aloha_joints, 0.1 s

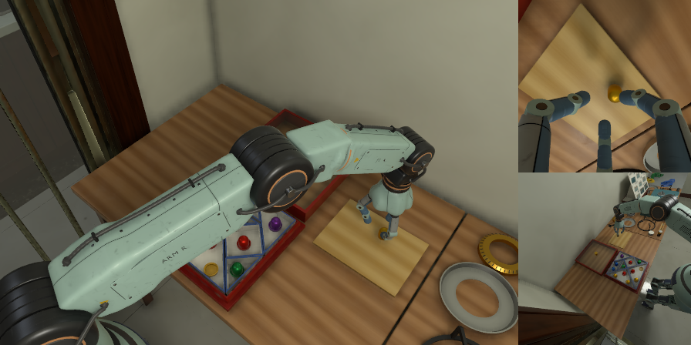R joints 18 63 48 3 63 54, 626 -215 69, -1 1 -100, 29 -96 -1, 44, tips 0 -30 147, 26 15 147, -26 15 147. Torso joints 276. Base. Camera -8 -378 920, 50 44 -75, 65 -76 -1
[0.320, 1.100, 0.831, 0.055, 1.091, 0.935, 0.31, 0.000, -0.030, 0.147, 0.026, 0.015, 0.147, -0.026, 0.015, 0.147, 0.276, 0.000, 0.000, 0.000]

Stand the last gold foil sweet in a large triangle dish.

[0.327, 1.177, 0.701, 0.050, 1.138, 0.945, 0.31, 0.000, -0.030, 0.147, 0.027, 0.015, 0.147, -0.026, 0.015, 0.147, 0.276, 0.000, 0.000, 0.000]
